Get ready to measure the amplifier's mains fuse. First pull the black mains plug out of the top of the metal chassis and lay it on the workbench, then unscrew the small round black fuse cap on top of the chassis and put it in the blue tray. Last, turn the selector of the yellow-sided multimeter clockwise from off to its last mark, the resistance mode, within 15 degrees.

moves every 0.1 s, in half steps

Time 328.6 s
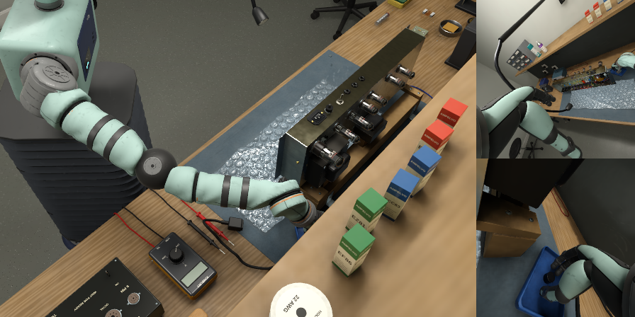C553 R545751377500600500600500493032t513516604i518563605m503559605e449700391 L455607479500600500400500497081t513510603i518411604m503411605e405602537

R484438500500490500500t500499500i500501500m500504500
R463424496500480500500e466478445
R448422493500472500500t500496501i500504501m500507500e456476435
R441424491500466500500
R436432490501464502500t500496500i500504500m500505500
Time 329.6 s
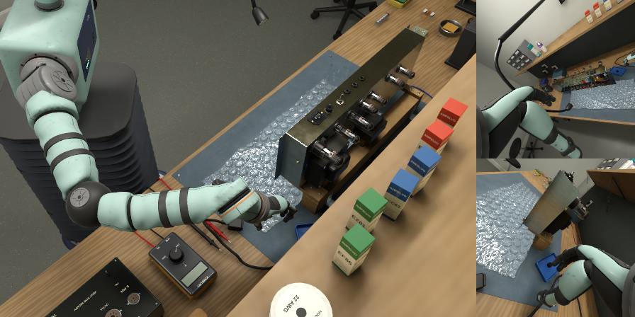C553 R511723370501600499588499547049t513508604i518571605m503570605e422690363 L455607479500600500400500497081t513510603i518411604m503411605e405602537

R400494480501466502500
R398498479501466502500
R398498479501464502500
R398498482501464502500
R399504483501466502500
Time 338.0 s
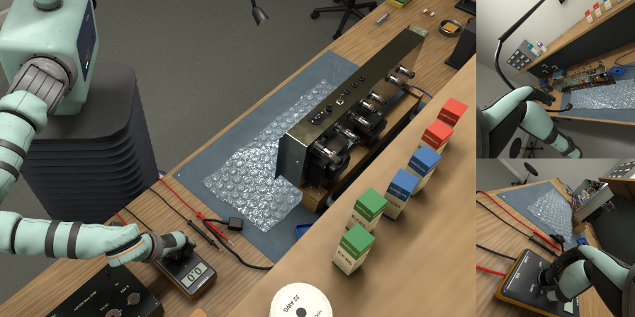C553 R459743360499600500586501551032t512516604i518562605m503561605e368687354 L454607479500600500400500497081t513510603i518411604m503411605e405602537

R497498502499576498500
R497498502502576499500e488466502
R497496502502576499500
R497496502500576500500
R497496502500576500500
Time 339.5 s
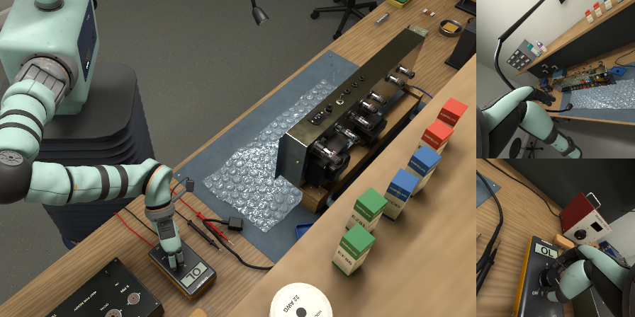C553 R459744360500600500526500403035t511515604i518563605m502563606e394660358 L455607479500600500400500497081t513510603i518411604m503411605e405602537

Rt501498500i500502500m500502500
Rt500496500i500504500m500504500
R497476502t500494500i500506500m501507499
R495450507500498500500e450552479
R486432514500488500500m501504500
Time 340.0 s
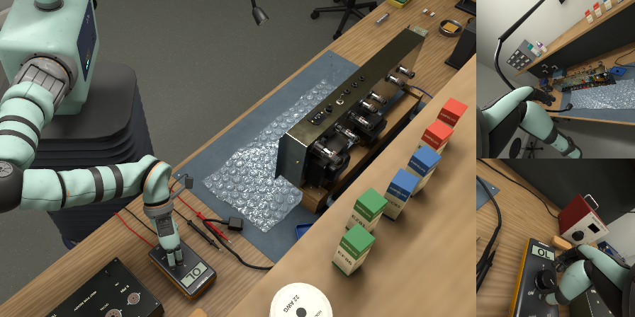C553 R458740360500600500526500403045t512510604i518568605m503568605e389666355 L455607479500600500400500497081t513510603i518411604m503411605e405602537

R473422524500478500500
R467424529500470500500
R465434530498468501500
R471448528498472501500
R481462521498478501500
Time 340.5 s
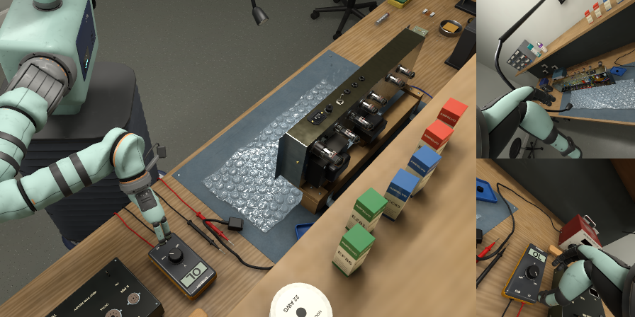C553 R451721367500600500549500413049t512508604i518570605m503571605e372680353 L454607479500600500400500497081t513510603i518411604m503411605e405602537

R489476512500488500500
R494490505500496500500
hold
hold
hold
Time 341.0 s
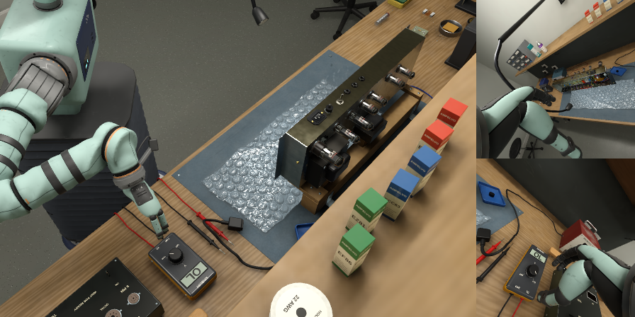C553 R449719368500600500554500416049t512508604i518570605m503571605e370681354 L455607479500600500400500497081t513510603i518411604m503411605e405602537

hold
hold
hold
hold
hold
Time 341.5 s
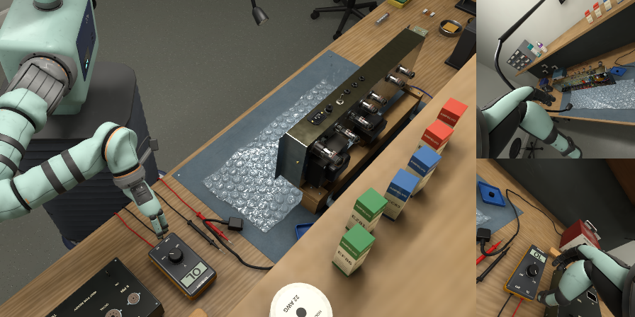C553 R449719368500600500554500416049t512508604i518570605m503571605e370681354 L454607479500600500400500497081t513510603i518411604m503411605e405602537

done
